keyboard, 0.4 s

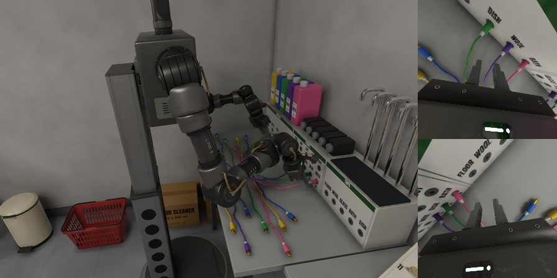R 345 651 809, 43 90 -2, -34 15 -93, 26. L 283 648 1278, 40 91 13, 57 -14 -81, 26. Base. Camera 745, -3 46 89, 100 6 0

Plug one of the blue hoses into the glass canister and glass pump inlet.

R> a32 f10 s46 i2 e24 L> a47 f11 w58 k2 q23 l1
